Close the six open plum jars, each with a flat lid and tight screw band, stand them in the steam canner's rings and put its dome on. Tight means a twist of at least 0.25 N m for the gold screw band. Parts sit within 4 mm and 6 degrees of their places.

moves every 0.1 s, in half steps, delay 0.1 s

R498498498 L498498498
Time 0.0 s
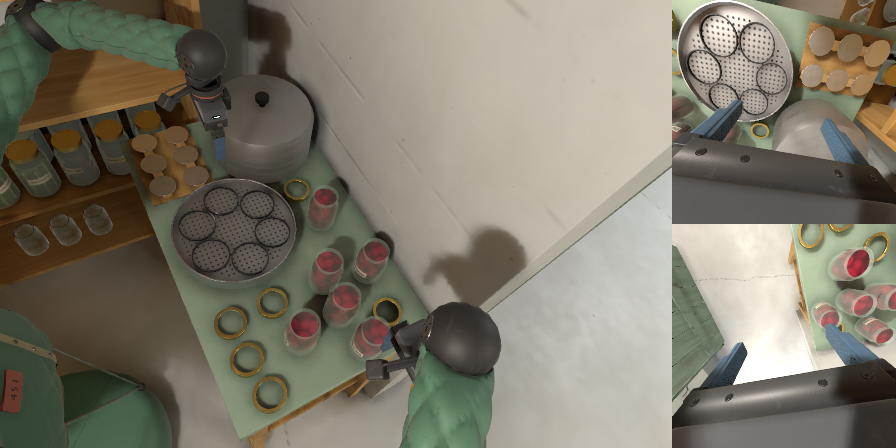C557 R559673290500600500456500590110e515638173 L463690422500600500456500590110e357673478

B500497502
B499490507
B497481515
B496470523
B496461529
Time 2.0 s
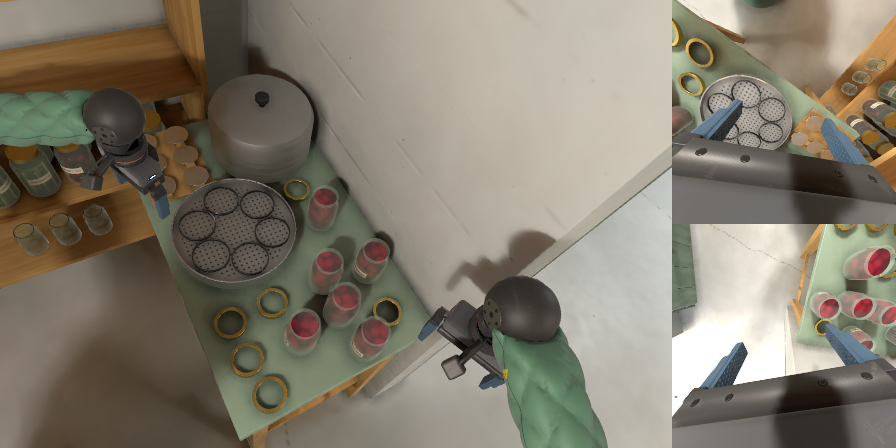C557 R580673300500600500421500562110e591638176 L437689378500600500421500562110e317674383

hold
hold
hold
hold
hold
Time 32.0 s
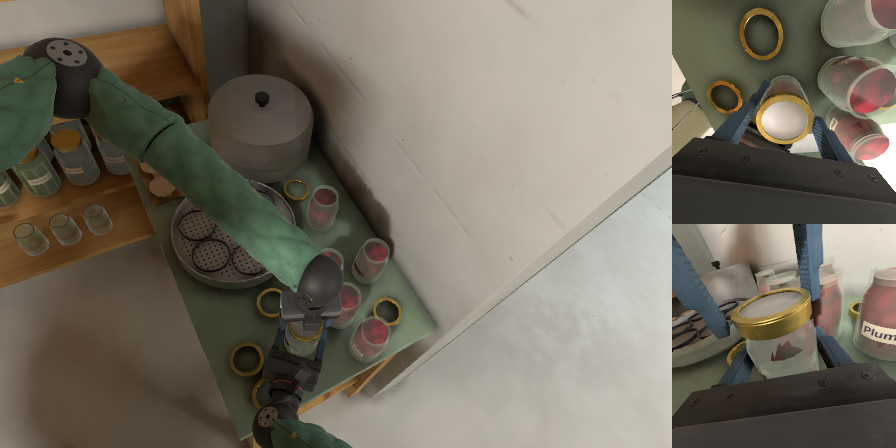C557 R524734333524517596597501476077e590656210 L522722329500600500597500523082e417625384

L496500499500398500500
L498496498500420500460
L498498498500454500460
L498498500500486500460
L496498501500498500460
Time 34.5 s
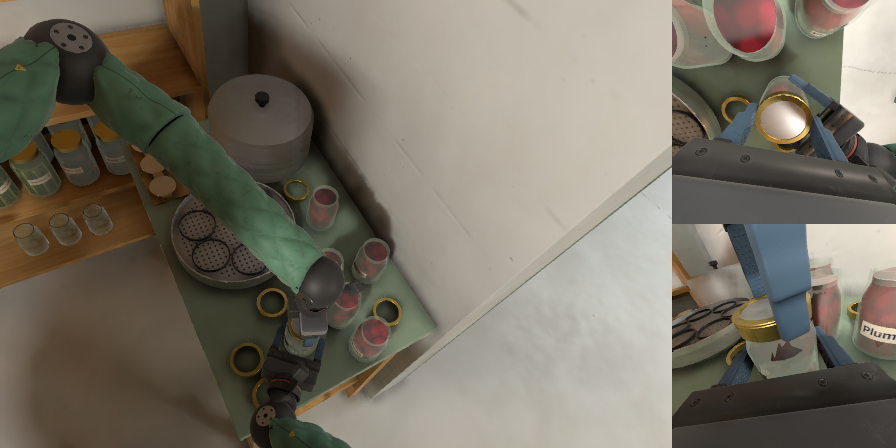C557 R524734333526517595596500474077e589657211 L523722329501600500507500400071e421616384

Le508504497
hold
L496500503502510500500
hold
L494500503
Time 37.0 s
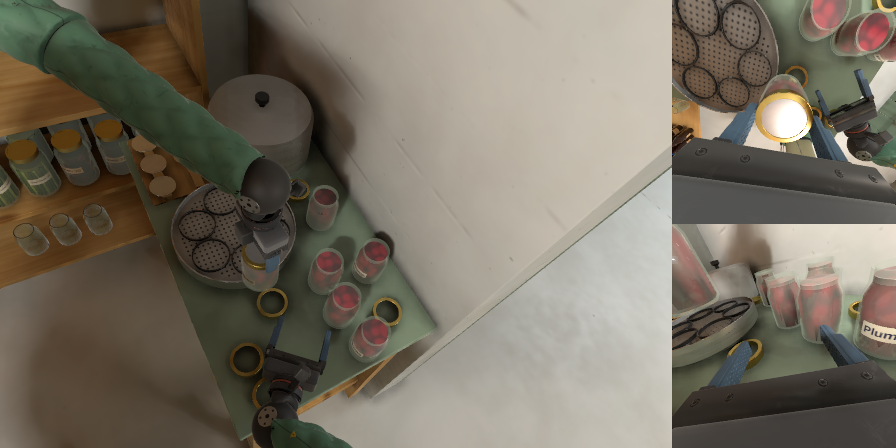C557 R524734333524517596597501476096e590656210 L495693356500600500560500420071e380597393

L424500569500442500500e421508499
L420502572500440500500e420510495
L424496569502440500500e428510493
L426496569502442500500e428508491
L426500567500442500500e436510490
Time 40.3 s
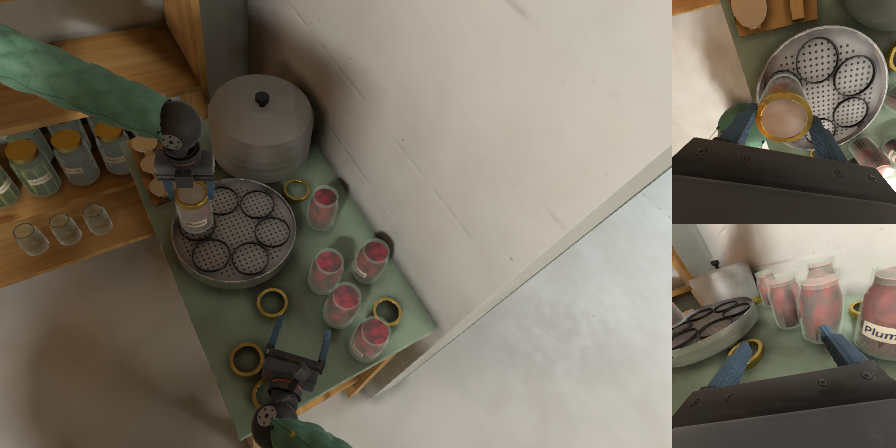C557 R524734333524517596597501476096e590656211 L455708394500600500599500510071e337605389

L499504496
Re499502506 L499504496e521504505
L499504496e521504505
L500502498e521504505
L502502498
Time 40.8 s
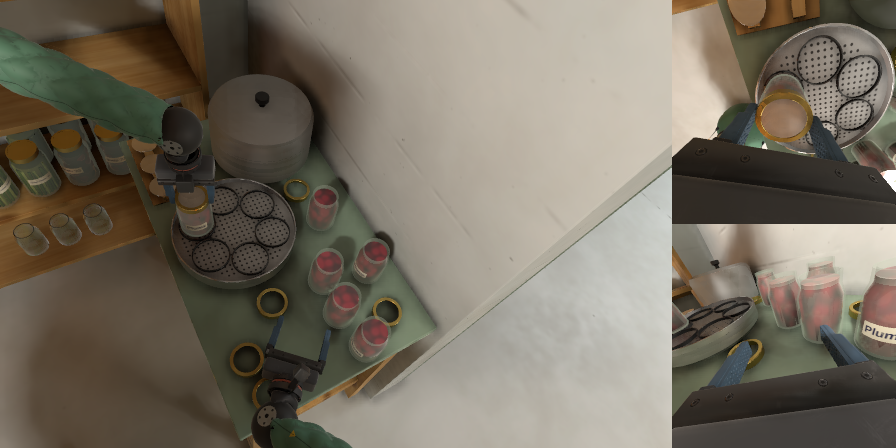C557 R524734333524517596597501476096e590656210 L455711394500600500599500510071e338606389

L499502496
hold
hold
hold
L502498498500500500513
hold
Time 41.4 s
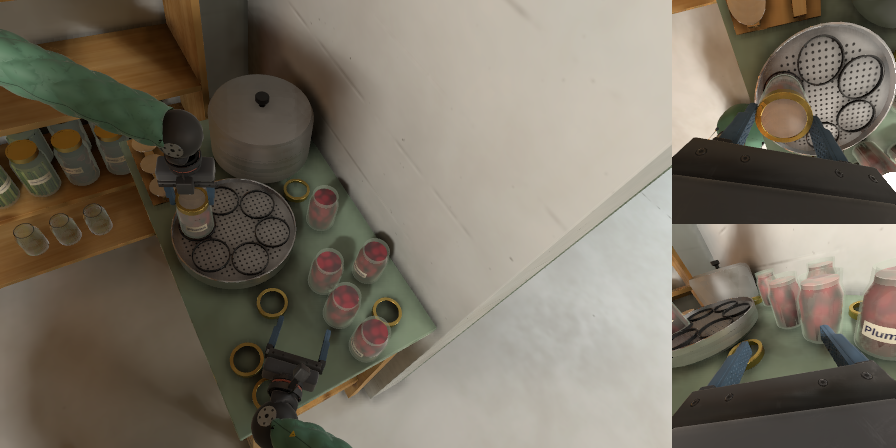C557 R524734333524517596597501476096e590656211 L455712394500600500599500510071e339606390

hold
hold
R502484498502498500500 L500486498500496500500
R502462498502496500500 L499464496500488500500
R511440492500494500500 L492442503500480500500
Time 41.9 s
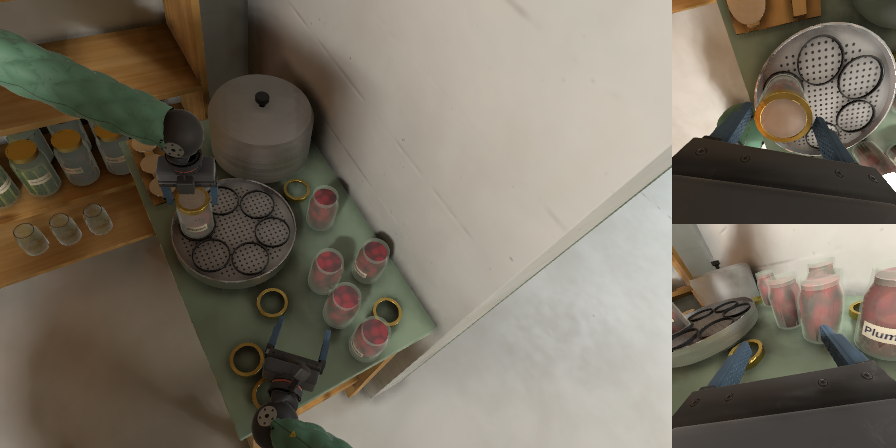C557 R524732333523517596597501477096e591654209 L455711394500600500599500513084e338605389

R525422482500492500500e529438465 L479426520500472500500
R543420475500490500500e532426448 L460452539500466500497e470486491
R560428468500490500500e531426430 L441504560500462500500e470504493
R573446462500490500500e525438415 L433548572500460500500
R580464459500490500500e518448410 L431564574500460502500
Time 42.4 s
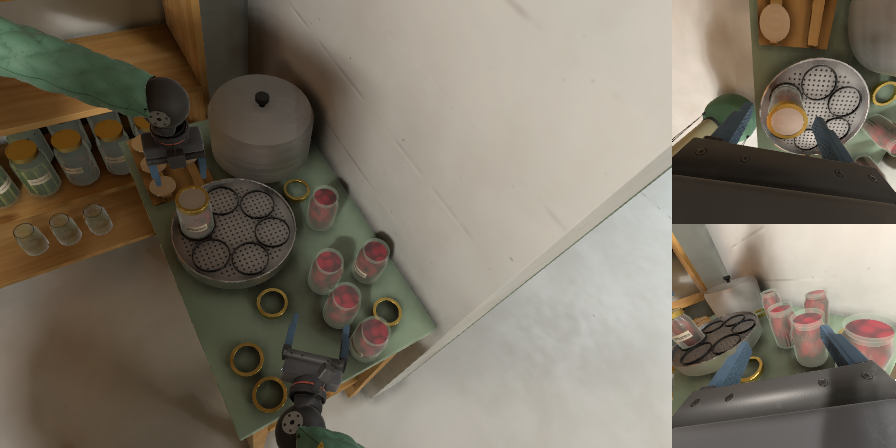C557 R533715328517517597599500483096e597639197 L447702402500600500593500538082e329602387

R586480456500490500500e510460411 L433562574502462502497
R586496456502490500500e505474416 L436562569502464500500
R576516459502492500500e500492435 L446558555502472500500
R558536468500494500500e497506468 L458554541502482500500
R539552477e495520497 L476548524502492500500
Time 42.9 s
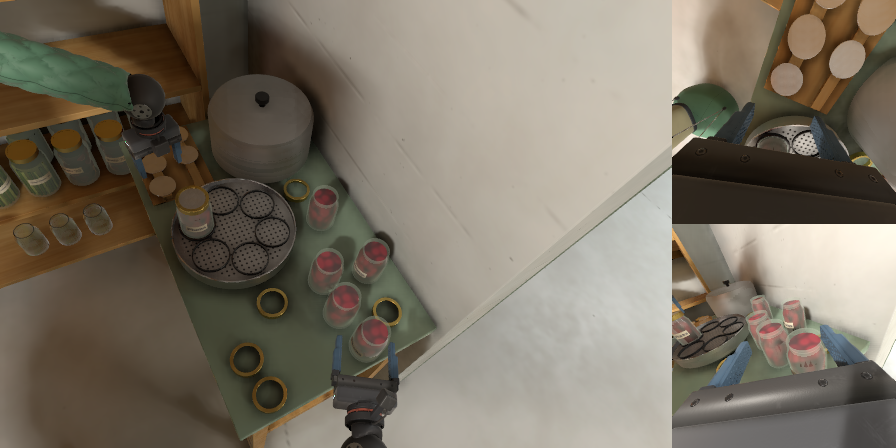C557 R554712317508517598600500492096e600630173 L430719422500600500575500566078e322609384

R522564486e495532517 L489544510
R509560494e494536527 L500526500500500500500
R502550498e495534529 L500510498
R499530496e498520523
R499510496
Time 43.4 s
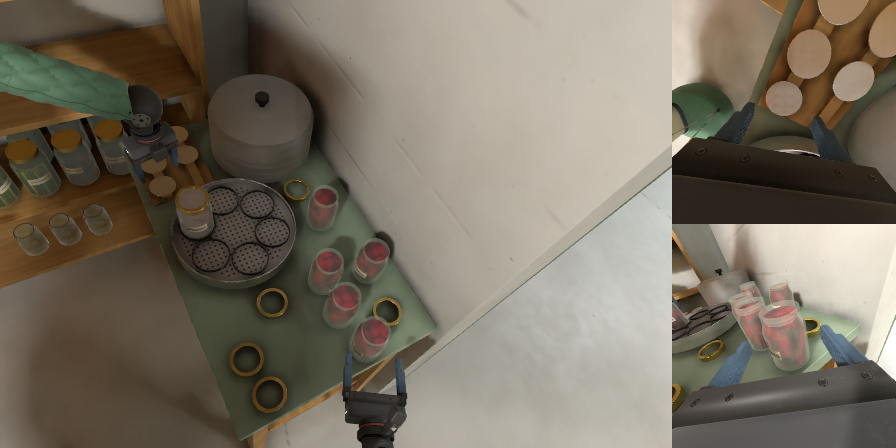C557 R560727315506517598600501493096e598636173 L427729425500600500573500569078e323613385

hold
L499496496
hold
R500498498
hold
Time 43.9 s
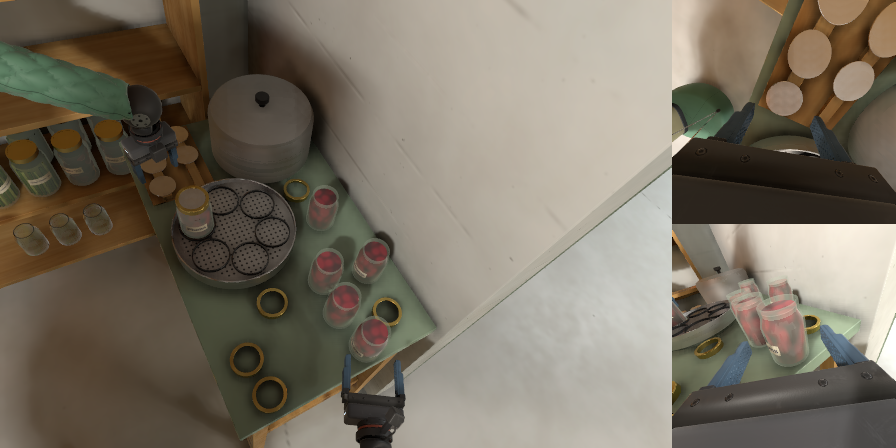C557 R560729314507517598600500493096e598637174 L427729425500600500573500569078e323613385

hold
R500502514 L500506498
R501508530 L500516498
R501512544 L500520498
R502512552 L500520498
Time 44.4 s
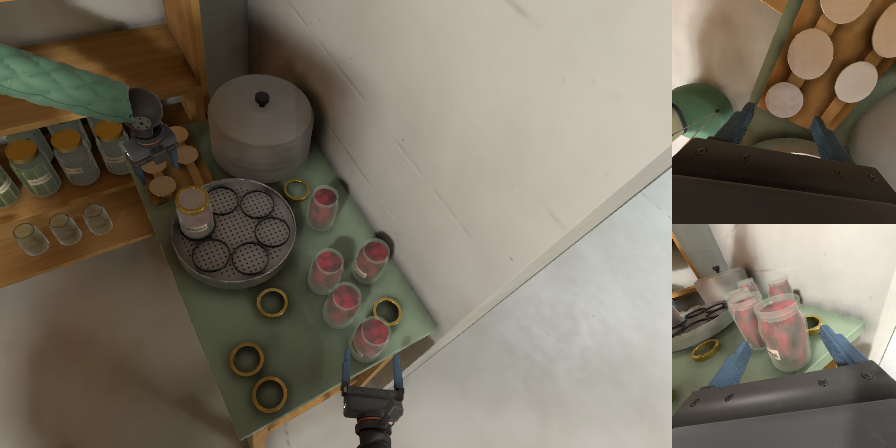C557 R560731319507517598600500493096e598638177 L427732425500600500573500569078e324614385

R500510553e496514563 L500520498
R501510544 L500520498
R503506532 L500520498
R501502520 L499522496
L499522496
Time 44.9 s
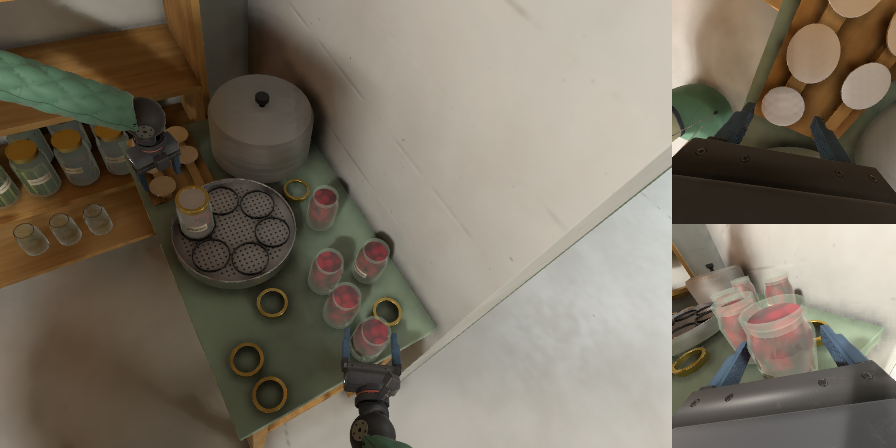C557 R561734331507517598600500493096e597642189 L428738425500600500573500569078e326616385

R500498500 L499522496
L500518498
L500514498
L500506498
hold
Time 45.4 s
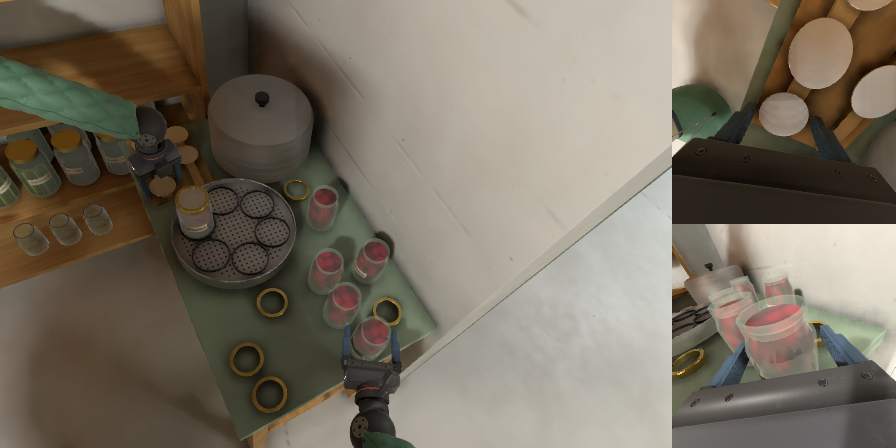C557 R561734332507517598600500493096e597642190 L427744425500600500573500569078e328619386

hold
R499498496500500498460 L502494498500500500460
R499498496500500498460 L502494498500500500460
R500498498500500500460 L500496498502500500460
R500496498500500502490 L499496496502500500490
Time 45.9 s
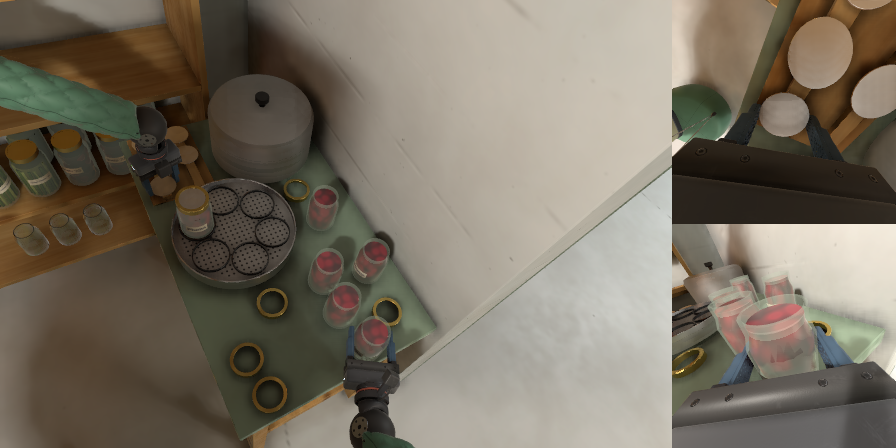C557 R561734332507517598600499493076e597642190 L427744425500600500573500569064e328620386

R500496498502500500490 L499496496500500500490
R500498498502500500490 L500496498500500500490
hold
hold
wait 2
L499474496500492502500e511490504
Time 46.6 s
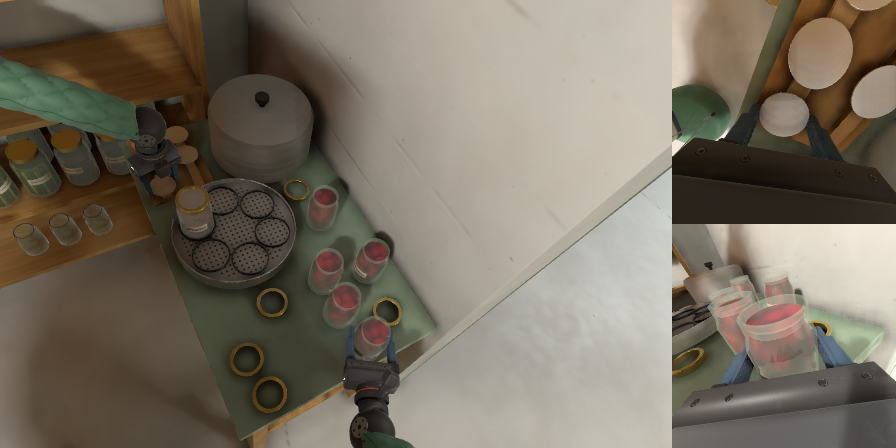C557 R561734332507517598600499493076e597642190 L427744425501600500573499569064e327620386

L501448496500482502500e505480503
L504418497500472500500e492470499
L503400495500466500500e485468496
L514386486500460500500e489466498
L528388475498458500500e502470502
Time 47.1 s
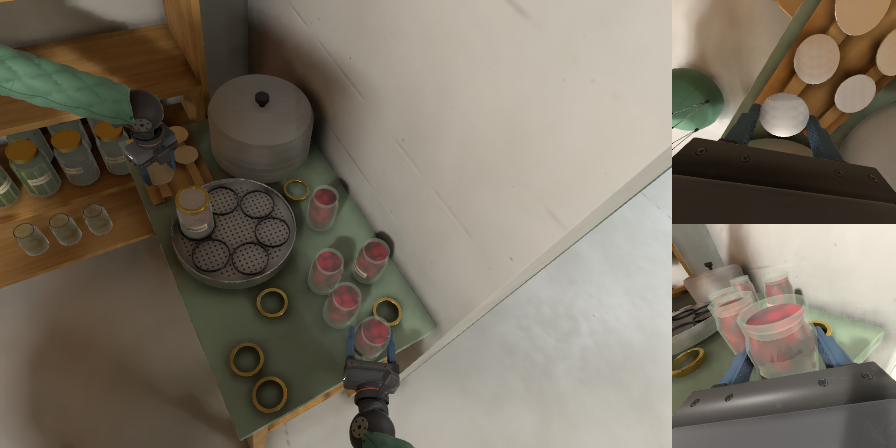C557 R561734332507517598600499493076e597642190 L428729425500600501558499581064e323613385

L550400461498458500500e522474511
L571416448500458500500e545474517
L585444438500458500500e567482524
L592462430498458500500e577492526
L596476428498458500500e585498527
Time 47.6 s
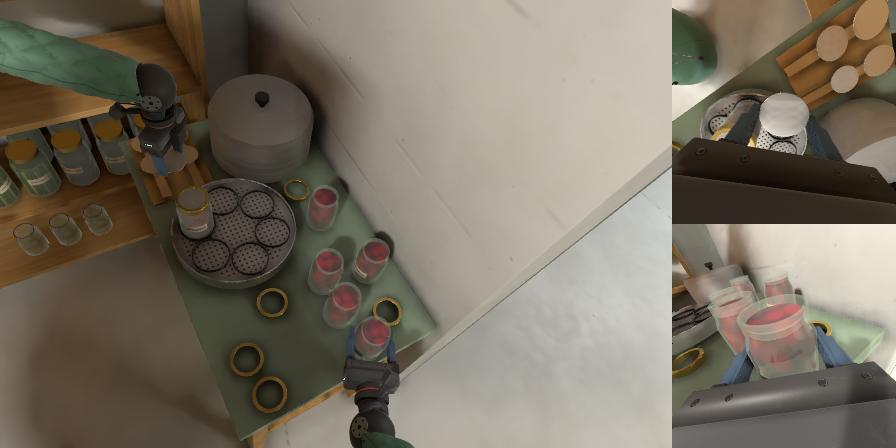C557 R561734332507517598600499493076e597642190 L442706414500600501522499598064e327605386

L594484428500458500500e593500525
L596488428500458500500e601500524
L596490428500458500500e601504520
L598488427500458498500e608504517
L596490428500458498500e607506513
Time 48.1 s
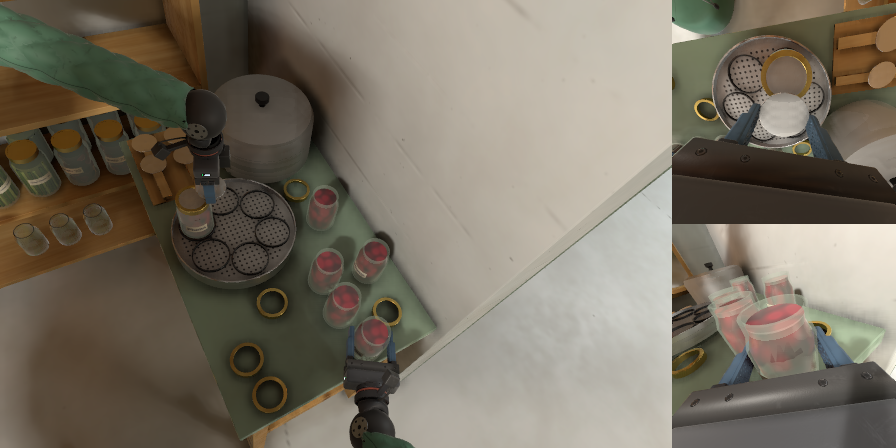C557 R561734332507517598600499493076e597642190 L468702395500600500482500598064e349603392

L596484428500458500500e609502509
Re498504512 L597488425500458500500e614508506
L594488428500458500500e608512501
L596486430500458498500e613506496
L592494428500458498500e612512492
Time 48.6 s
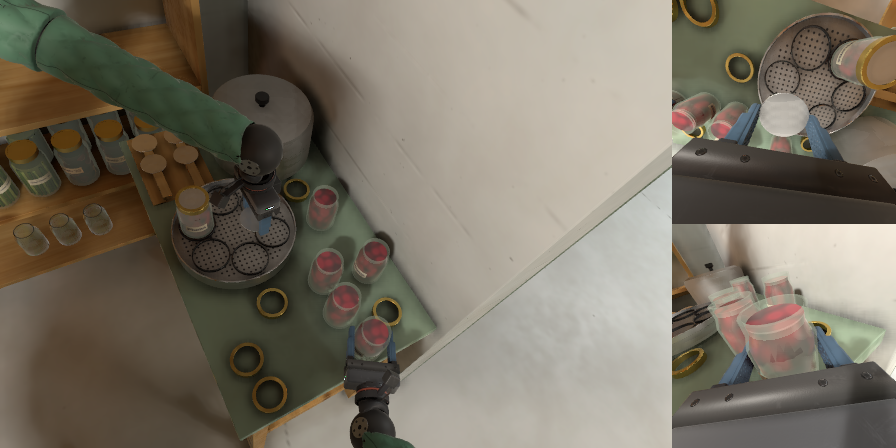C557 R561734332507516598600500493076e597642191 L495699376499600500445500584064e376603393

Re498502511 L594486430500458498500e613510486
L594488430500458500500e613512482
L596490428500458500500e618514475
L594484432502458498500e609510472
L592490428502458498500e612514466
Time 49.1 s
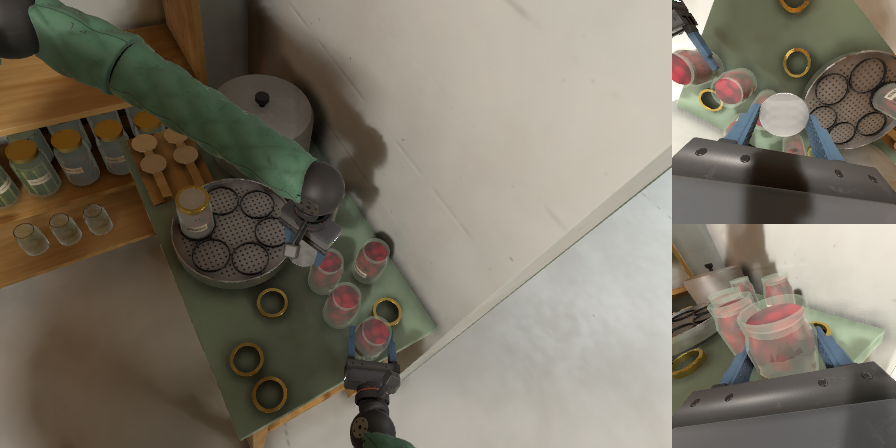C557 R561734332507516598600500493076e597642191 L521697357499600500417500556064e405603389

L594486430500458498500e609514462
L594492428500458498500e612520455
L592496432500460498500e606518452
L583508436500464500500e601524449
L570516446500474500500e587530451
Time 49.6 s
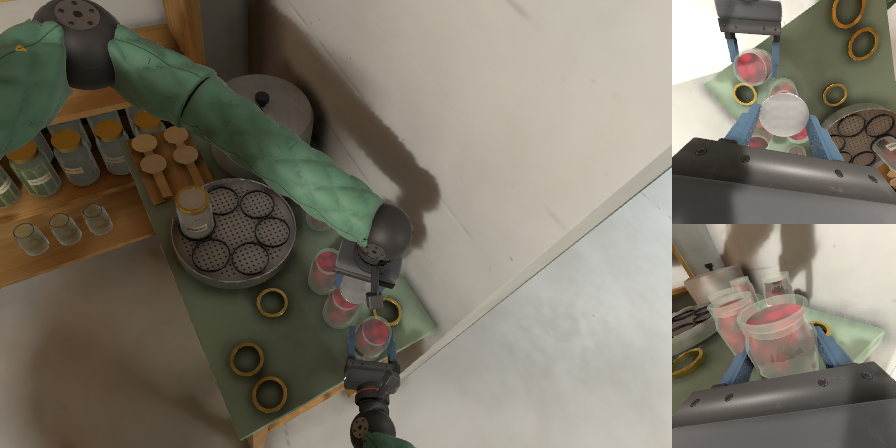C557 R561734332507516598600500493076e597642191 L547695337500600500402500520064e432605379

L556528457502484498500e570536458
L534544472e551544467
L518554485e535550476
L507548493e523542482
L500538498e520534485
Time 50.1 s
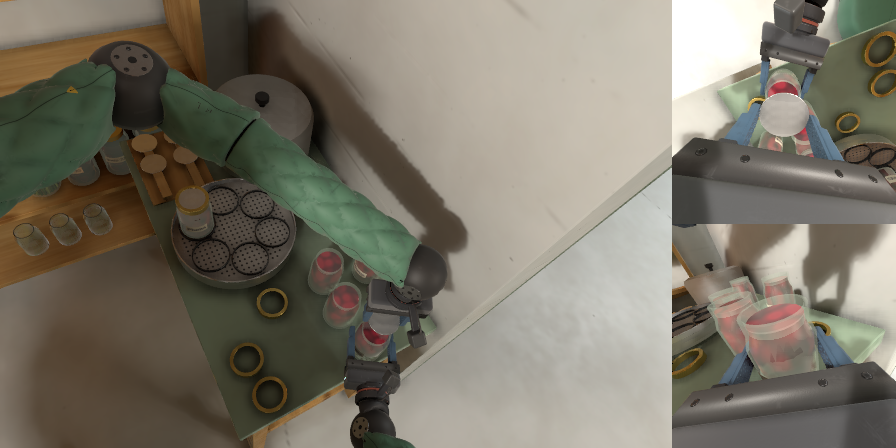C557 R561734332507516598600500493076e597642191 L561705327500600501400500507064e447612370

L498518498
hold
hold
hold
hold
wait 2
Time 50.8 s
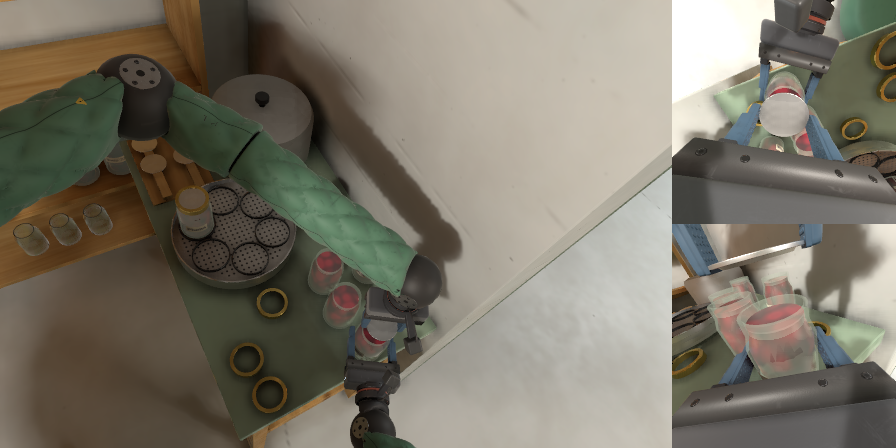C557 R561734332507516598600500493076e597642191 L561711327500600501400500507064e448615369

hold
hold
L494496503
hold
hold
L496498499
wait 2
L498504498
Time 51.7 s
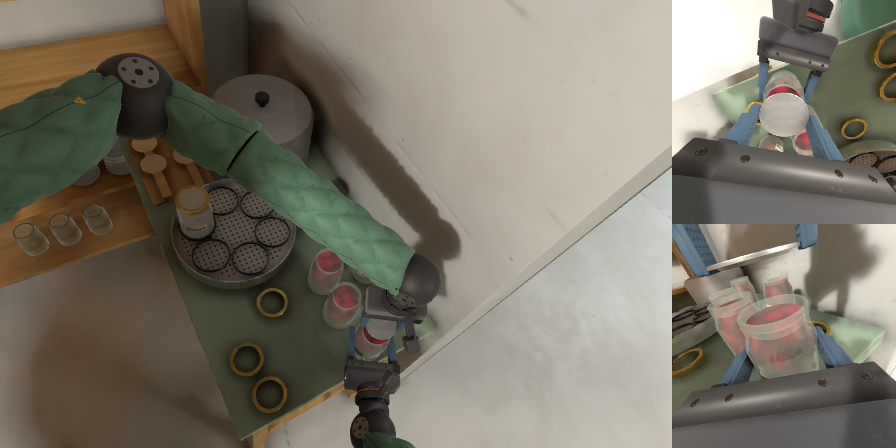C557 R561734332507516598600500493076e597642191 L561711327500600501400500507064e447615369

L498512498
L498518498
L498520498
L496520499
L496514501
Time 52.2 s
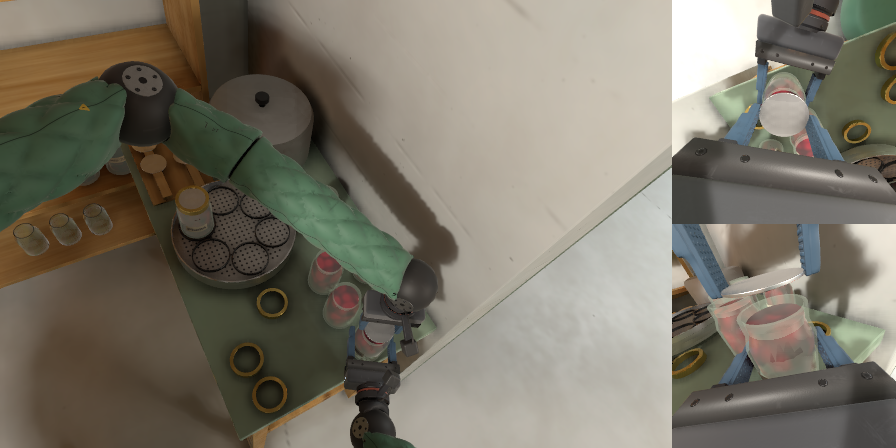C557 R561734332507516598600500493076e597642191 L561716327500600500400500507064e448618369

L498512500
L498510498
L498510498
L496508501500500500513
L496506501
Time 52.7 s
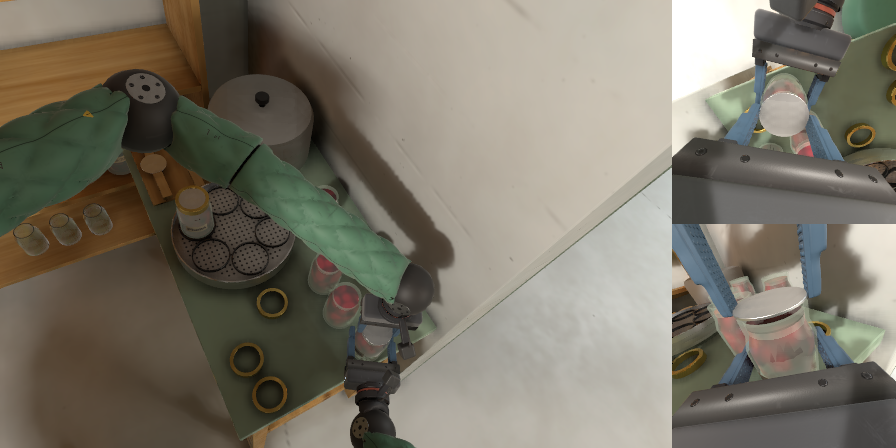C557 R561734332507516598600500493076e597642191 L561719327500600501400500507064e448620368

hold
L498498498
hold
L489484494500498500500e506498497
L478466489500496500500e497486505
L453464475500494500503e484484513
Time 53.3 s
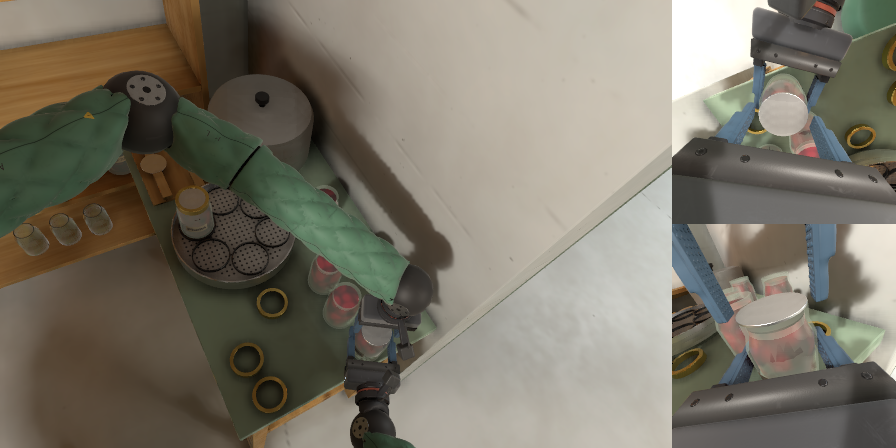C557 R561734332507516598600500493076e597642191 L559719326500600501400500506077e447619369

L425474460500492500504e469486521
L405490449500492500500e461494524
L396496444500490500500e457500525
L391500441498490500500e457506523
L393502440498490500505e461504521
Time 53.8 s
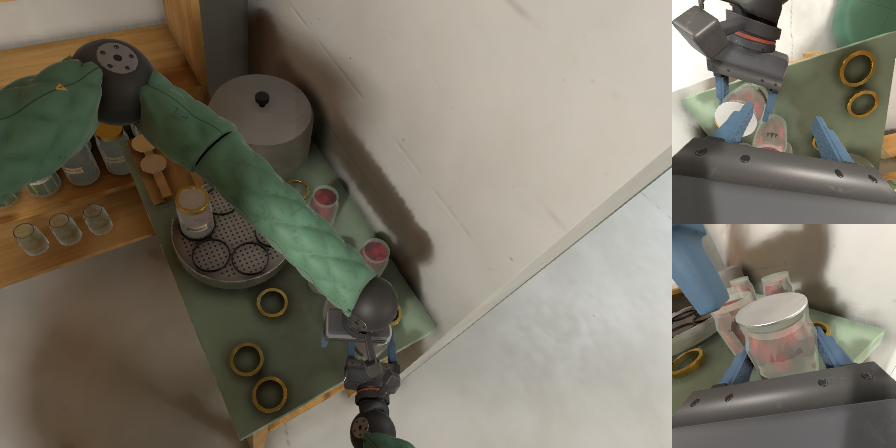C557 R561734332507516598600500493076e597642191 L540714316500600501400500499081e438614376

L391504439500490500500
L395506442500490502500
L411520452498492502500e475522510
L433538464
L458554476500498500500
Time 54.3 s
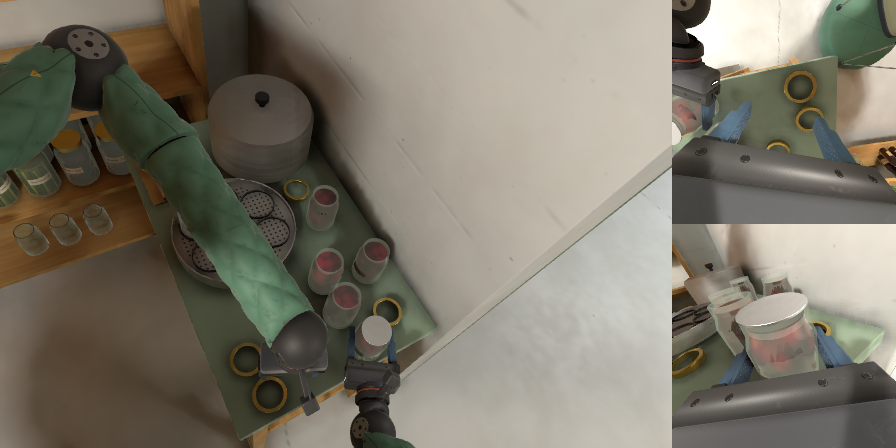C557 R561734332507516598600500493076e597642191 L512718300500600500401500490086e427617381

L478562489
L489556496e507538493
L494542499
L496524499
hold
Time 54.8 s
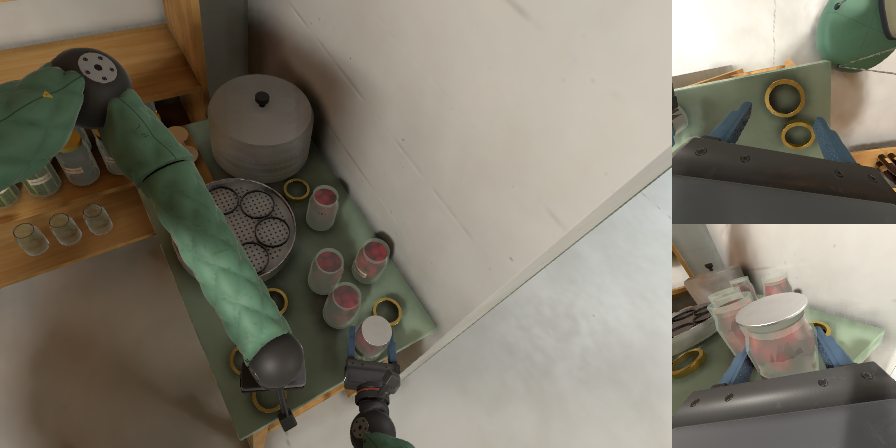C557 R561734332507516598600500493076e597642191 L507732298500600500401500489086e427625380

L498498500500500500500
hold
hold
L498508498
L498520498
L498526498
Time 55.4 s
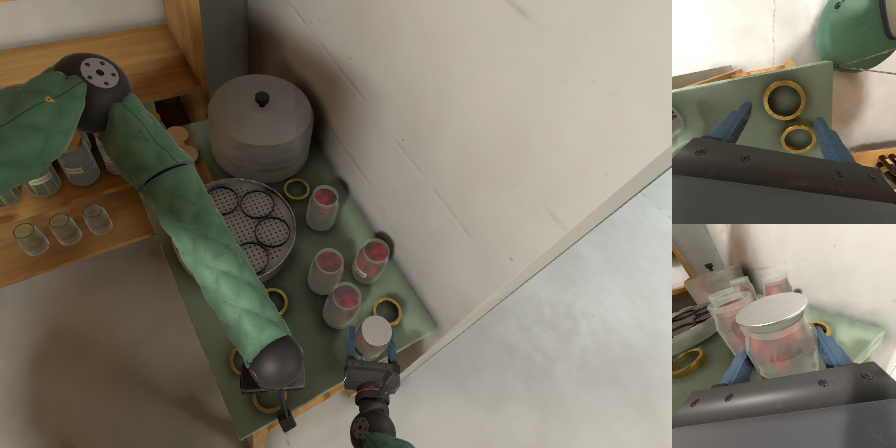C557 R561734332507516598600500493076e597642191 L507734298500600500401500489086e427626380

L496524499
L496524501
L498526500e507518493
L498528498e509516492
L498528498
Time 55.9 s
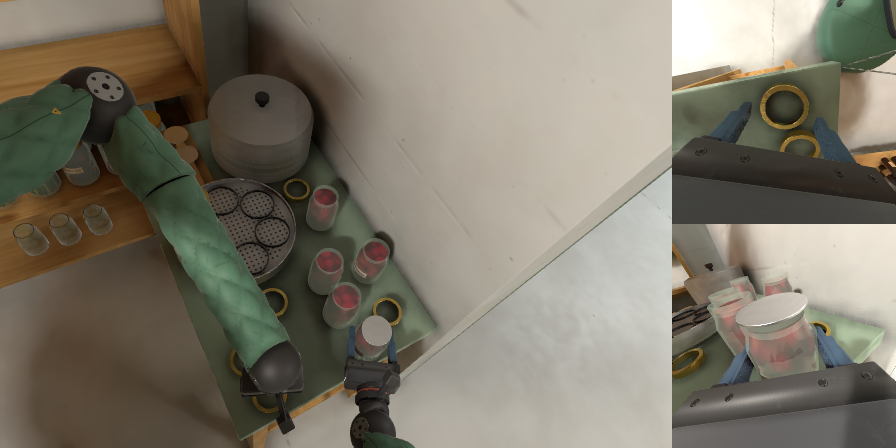C557 R561734332507516598600500493076e597642191 L507741298500600500401500489086e428631379

L496524501
L496520501
L498510500
hold
hold
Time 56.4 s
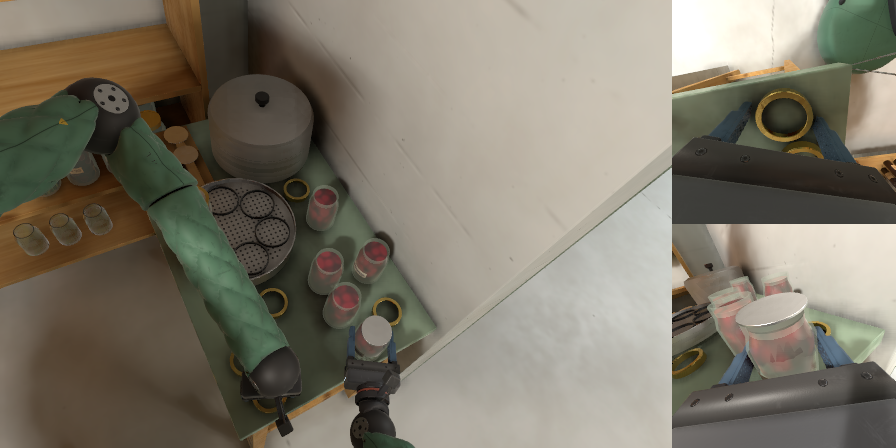C557 R561734332507516598600500493076e597642191 L507748298500600500401500489086e428635377

L496498499500500500460
L496498499500500500460
L498498500500500500460
L498498500500500500460
L498498498500500500490
L498498498500500500490
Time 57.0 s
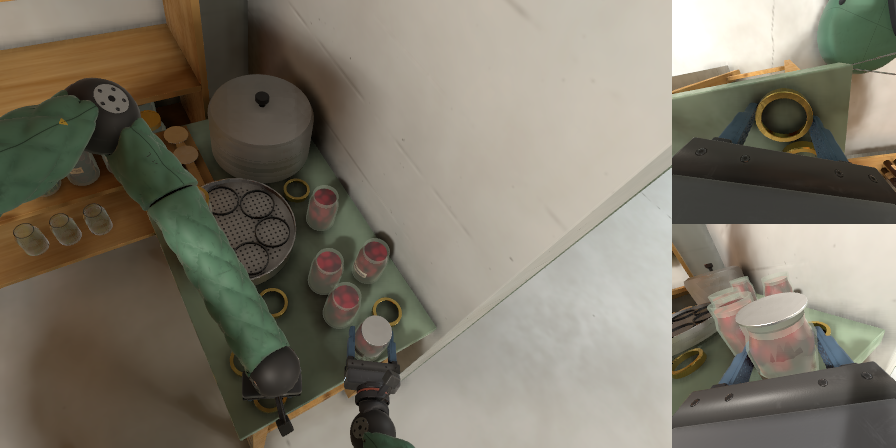C557 R561734332507516598600500493076e597642191 L507748298500600500401500489072e428635377

L498486500500496500490
L500468502500492500500
L509444505500486500500e499474506
L520424513500480500500e501460508
L538414520500476500500e505460505
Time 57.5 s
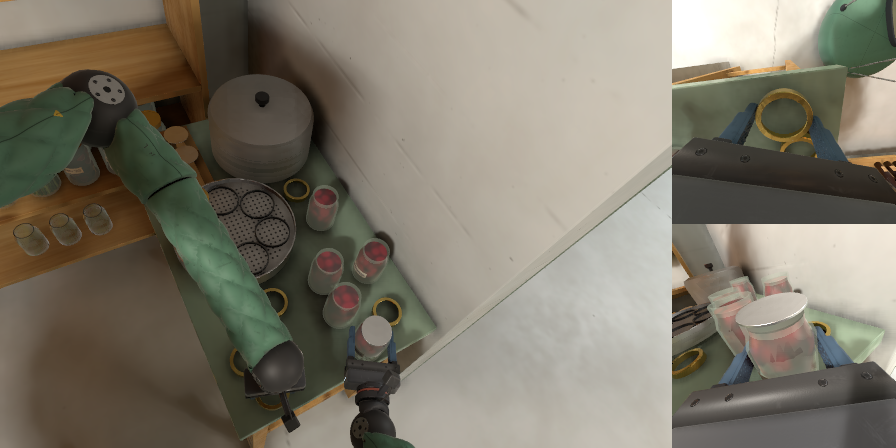C557 R561734332507516598600500493076e597642191 L509739299500600500402500481072e427632378

L553418530500474500500e512464500
L569424537500472500500e521468495
L578436542500472500500e525474492
L582444545500472500500e530484487
L587448549502472498500e534486484
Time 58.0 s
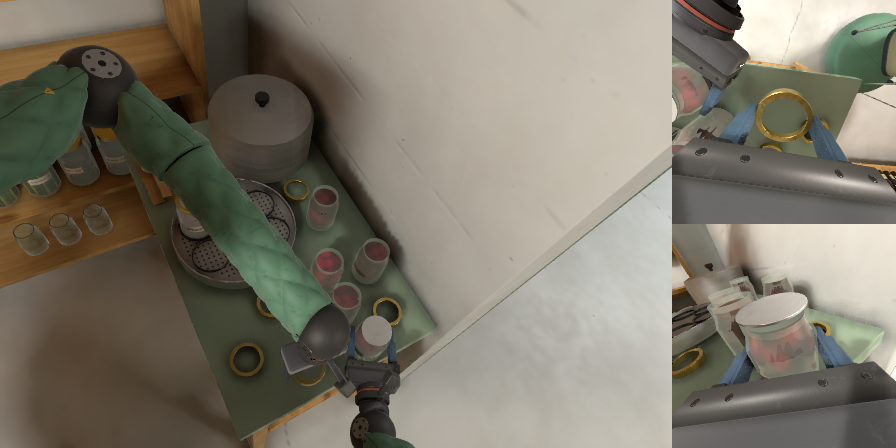C557 R561734332507516598600500493076e597642191 L527720308499600500410499457072e431621379

L587452551502472498500e541494479
L589454550500472498500e545492477
L583458547500472500500
L576462542502476500500
L562478534502484498500
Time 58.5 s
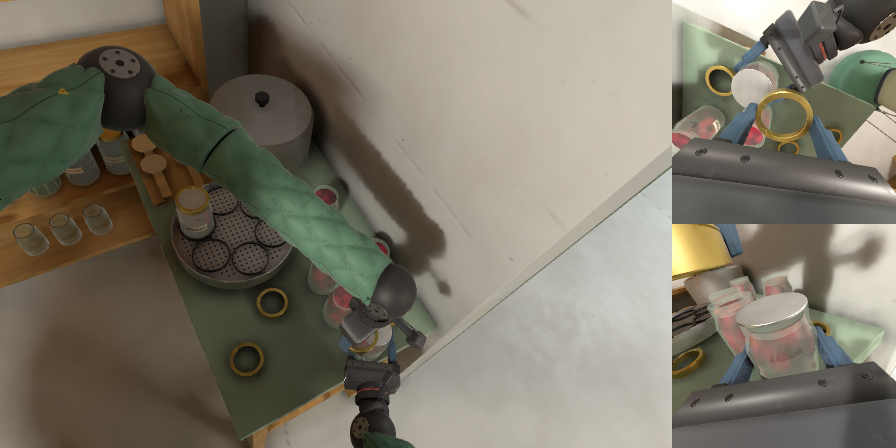C557 R561734332507516598600500493076e597642191 L553708322499600500425499434072e442616373

L551490530
L534506521
L511520508
L500522502e516520487
hold
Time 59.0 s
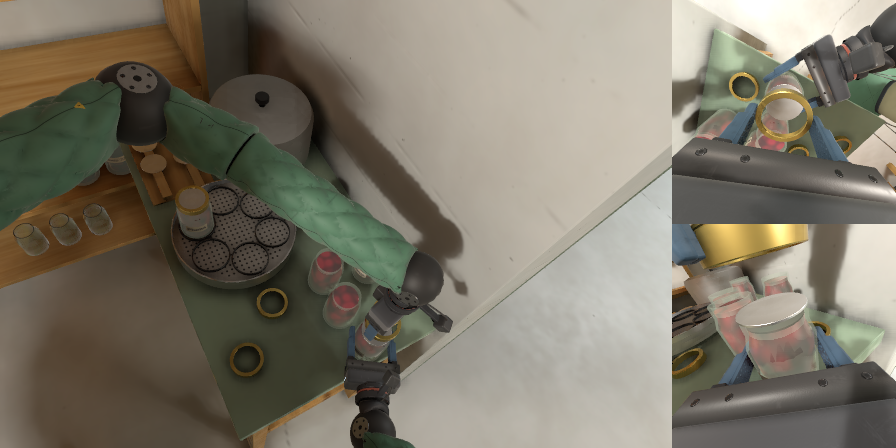C557 R561734332507516598600500493076e597642191 L561710327500600500427500432072e446619370

hold
hold
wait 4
L496506499
L496514499
L496516499
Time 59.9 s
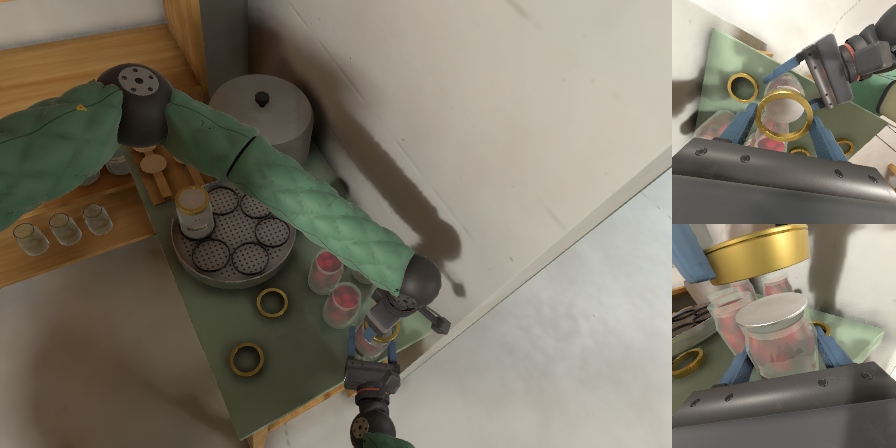C557 R561734332507516598600500493076e597642191 L561712327500600500427500432072e447619370

L496514499
L496518499
L496518501
L496516501
L496516501
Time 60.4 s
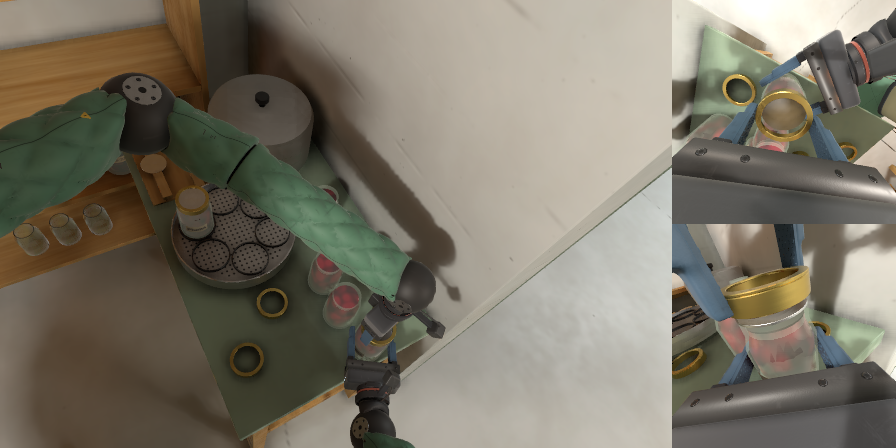C557 R561734332507516598600500493076e597642191 L560718327500600500427500432072e447624369

L498514498
L498512498500506500500
L498508498500536500500e513506490
L496502499500570500500e515504490
L496502499500594500500
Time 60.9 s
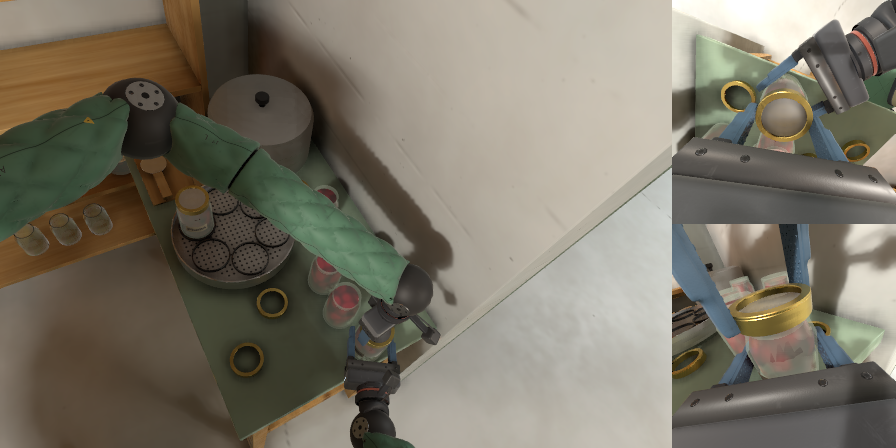C557 R561734332507516598600500493076e597642191 L561720327500600500416500446072e447625368

L496502499500606500500e509506492
L496502499500610500500
L496502499500608500500e515508490
L496502499500610500500
L496502499500608500500e509504492
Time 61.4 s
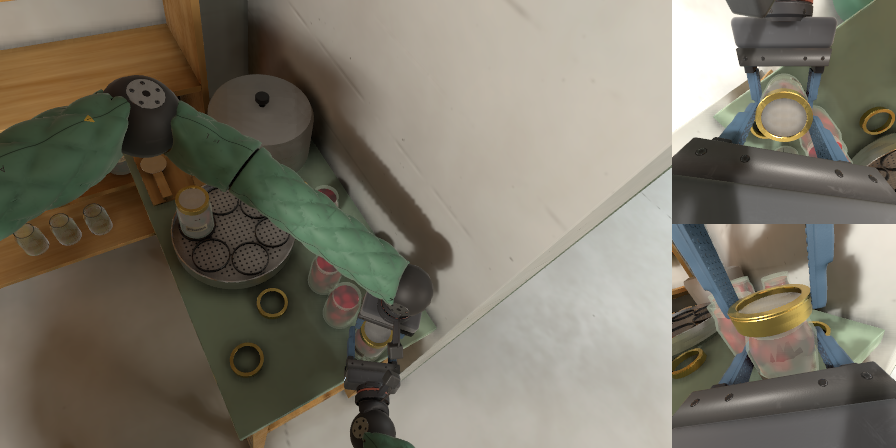C557 R561734332507516598600500493076e597642191 L561721327500600500408500539072e448623368

L494502499500608500500
L494502499500610500500e509510492
L494502499500610500500
L494502499500610500500e515510490
L494502499500608500500
